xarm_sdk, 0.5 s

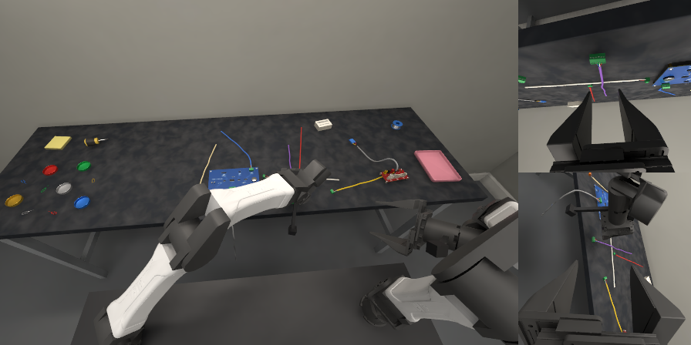R 235 -316 1015, 62 62 -48, 73 -23 65, 75. L 423 -155 860, 72 -10 -69, 12 99 -2, 38. Head -5 52. Camera 29 -6 1499, 61 -5 -79, -9 -100 0
right.set_servo_cartesian([234.8, -316.1, 1014.9, 126.4, -36.3, 111.5])
right.set_gripper_position(850)
left.set_servo_cartesian([423.4, -154.9, 859.9, -178.5, 46.4, 174.1])
left.set_gripper_position(433)
head.move(-4.9, 52.2)

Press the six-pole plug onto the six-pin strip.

right.set_servo_cartesian([234.9, -316.1, 1014.8, 126.4, -36.3, 111.5])
left.set_servo_cartesian([413.8, -159.2, 835.1, -179.9, 45.4, 172.3])
